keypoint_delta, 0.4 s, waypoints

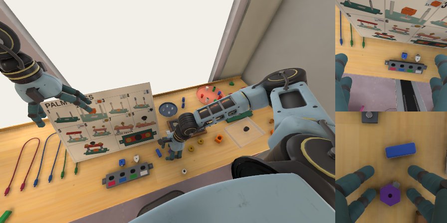R 6 610 227, -32 94 -12, -34 0 94, 43, tips 19 -30 131, 19 30 131, -19 30 131, -19 -30 131. L -319 315 243, 0 100 0, 91 0 42, 112, tips 19 66 131, 19 -66 131, -19 -66 131, -19 66 131. Base. Head -25 52. Camera 632, 0 79 61, 100 0 0

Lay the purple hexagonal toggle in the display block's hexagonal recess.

R501497500493499520508499479t500512498i500483496m500483496r500517496 L500500500 B500500500
